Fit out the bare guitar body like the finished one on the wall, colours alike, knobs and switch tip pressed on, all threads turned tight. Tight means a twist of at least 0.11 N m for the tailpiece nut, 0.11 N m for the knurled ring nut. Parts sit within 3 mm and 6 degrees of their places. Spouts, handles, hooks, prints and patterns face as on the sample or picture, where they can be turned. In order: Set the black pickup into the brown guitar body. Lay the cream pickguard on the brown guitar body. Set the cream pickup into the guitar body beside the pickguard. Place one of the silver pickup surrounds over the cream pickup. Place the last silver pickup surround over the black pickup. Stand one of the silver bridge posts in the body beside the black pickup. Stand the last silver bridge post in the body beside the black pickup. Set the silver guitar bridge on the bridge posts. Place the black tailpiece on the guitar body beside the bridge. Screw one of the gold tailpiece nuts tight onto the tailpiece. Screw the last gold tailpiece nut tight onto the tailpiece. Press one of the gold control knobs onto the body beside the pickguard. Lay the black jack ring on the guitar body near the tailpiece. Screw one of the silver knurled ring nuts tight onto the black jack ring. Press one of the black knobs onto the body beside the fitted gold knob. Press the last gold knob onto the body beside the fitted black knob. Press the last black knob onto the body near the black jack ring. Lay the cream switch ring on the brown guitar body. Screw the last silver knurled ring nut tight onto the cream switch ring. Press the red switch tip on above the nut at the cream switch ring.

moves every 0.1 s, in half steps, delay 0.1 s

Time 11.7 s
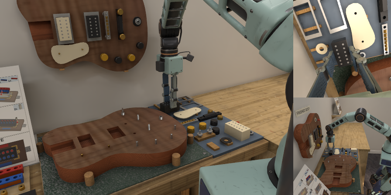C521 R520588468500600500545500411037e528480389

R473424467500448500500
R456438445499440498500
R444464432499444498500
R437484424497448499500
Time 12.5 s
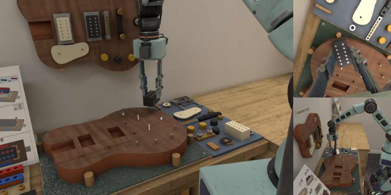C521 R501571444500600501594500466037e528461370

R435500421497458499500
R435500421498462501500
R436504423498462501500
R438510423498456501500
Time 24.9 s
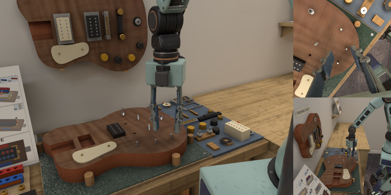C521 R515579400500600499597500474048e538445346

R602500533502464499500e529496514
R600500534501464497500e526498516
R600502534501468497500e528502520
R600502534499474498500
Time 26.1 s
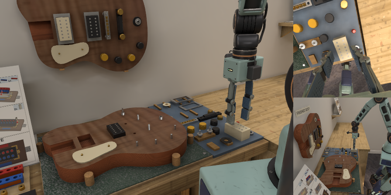C521 R570584418500600499589500546048e558447362

R500508500
hold
R500500500502500499500
hold
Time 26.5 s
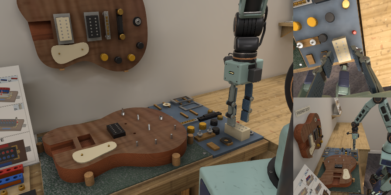C521 R570585418500600499587500549048e559448363

hold
R500512500
R500524500
R500526500
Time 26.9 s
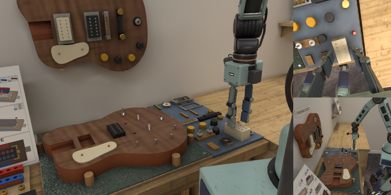C521 R570587418501600500587500549048e559448364

R499522498
R499512498
hold
hold
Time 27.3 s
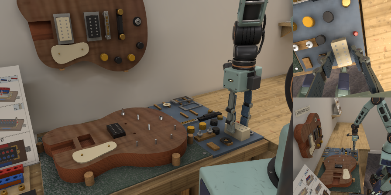C521 R570591418500600500587500549048e559450367

R500500500500500500482
hold
hold
hold
hold
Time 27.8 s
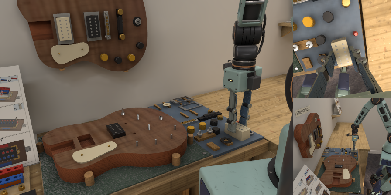C521 R570591418500600500587500549037e559450367

hold
R500500500500500500504
hold
hold
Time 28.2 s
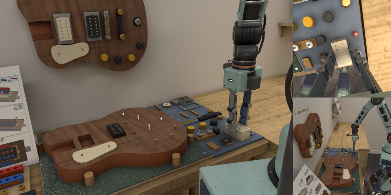C521 R570591418500600500587500549037e559450367

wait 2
R500486500
R497468499
R486444497
R468428495
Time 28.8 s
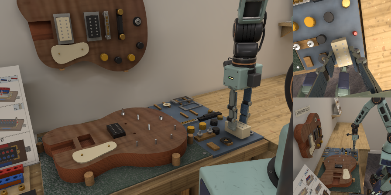C521 R570588418500600500587500549037e559449365

R441436492
R417454488500502500500
R402472487
R398484485
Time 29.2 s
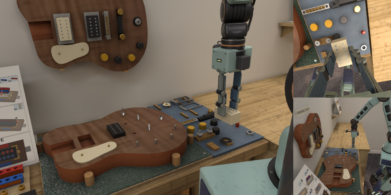C521 R557575417501600500588499548037e556443353

R398494485
R395498484
R395500484498502501500
R398500485
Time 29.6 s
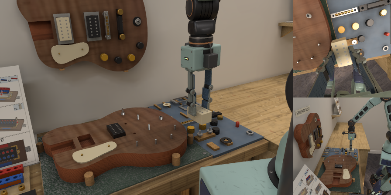C521 R535573413501600500588499548037e550443350

R395498484
R397498483
R396498486e454512500
R398500485501502502500
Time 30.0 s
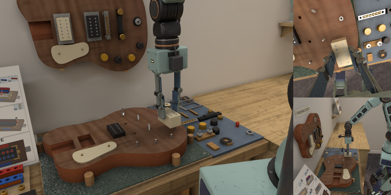C521 R512572410501600500588499547037e542445351

R397500483
R398500485
R396500486
R398500485
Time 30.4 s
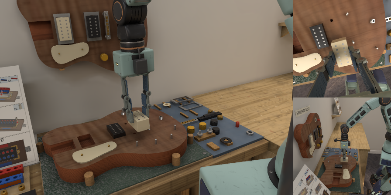C521 R489573407502600500589499546037e531449351

R398502485
R396506486
R403510486
R413514486501502502500
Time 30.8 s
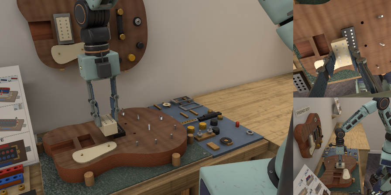C521 R466573403502600500589498546037e519456353

R444520492
R471522496
R493512500
R500502500
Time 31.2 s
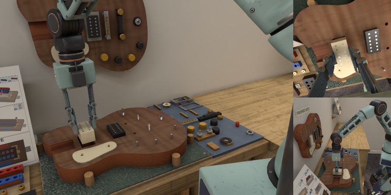C521 R453578401502600501589498545037e511462354

hold
hold
R501502502
R500504500
R500508500
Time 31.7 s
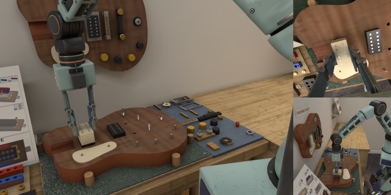C521 R453578401501600501589499545037e511462354

R500508500
R500508500
R500508500
R502514499
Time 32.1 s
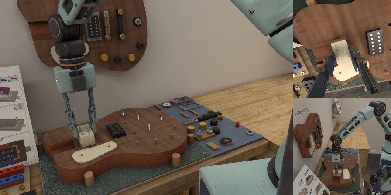C521 R453580402501600501589499545037e510463355

R500520500
R500518500
R500514500
hold
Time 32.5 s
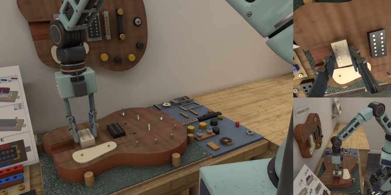C521 R453584401501600501589499545037e509464356

hold
hold
R500500500500502500511
hold
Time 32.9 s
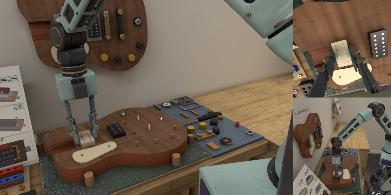C521 R453585401501600501589499545037e509465356

hold
hold
R500494500
R500480500
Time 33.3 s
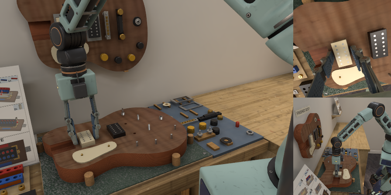C521 R453585401501600501590499544048e509465356

R503468505500506500511
R511464512500518500500
R524468528500528500500
R544476547500534500500
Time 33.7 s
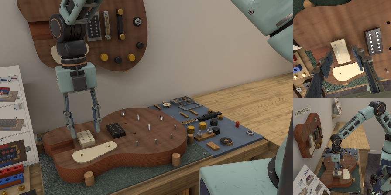C521 R454579403501600501592499539059e511462355

R559484566500534500500
R568490575500530500500
R570494578500526500500
R569498577500524500500
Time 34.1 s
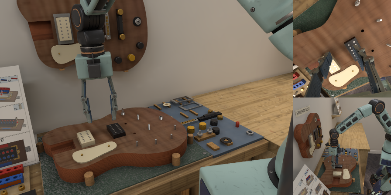C521 R466575416501600501599499515059e516461358

R570500578500526500500
R573500579500530500500
R573500576500534500500
R574502570500534500500
